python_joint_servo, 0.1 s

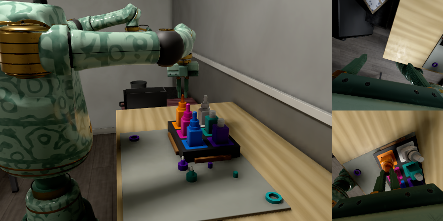R joints 93 -4 -88 66 123 -111 30, 490 69 171, 0 0 -100, 97 -24 0, 13. L joints 125 87 -106 112 141 -126 70, 367 458 253, 1 0 -100, 0 -100 0, 110. Torso joints 367. Base. Camera 196 -868 449, 22 92 -33, 97 -24 -2
right.servo_j([1.626, -0.066, -1.532, 1.160, 2.146, -1.941, 0.527])
right.gripper.move(0.013)
left.servo_j([2.175, 1.519, -1.851, 1.952, 2.455, -2.200, 1.216])
left.gripper.move(0.110)
torso.move(0.367)
base.move(0.000, 0.000, 0.000)

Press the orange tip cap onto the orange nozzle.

right.servo_j([1.610, -0.068, -1.535, 1.154, 2.127, -1.929, 0.518])
right.gripper.move(0.000)
